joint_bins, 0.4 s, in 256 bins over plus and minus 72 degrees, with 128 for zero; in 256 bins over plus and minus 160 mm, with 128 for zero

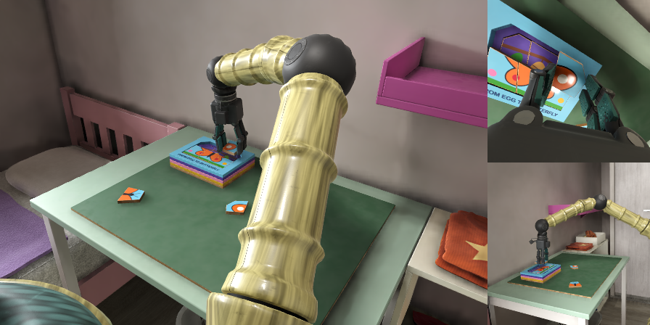R joints 126 19 34 68 -48 -72 50, 939 -234 94, 5 -11 -99, -41 -91 8, 54. Torso joints 414. Camera -114 -227 619, 87 -4 -49, -3 -100 2

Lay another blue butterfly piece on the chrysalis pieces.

127 129 129 128 129 129 127 115 128
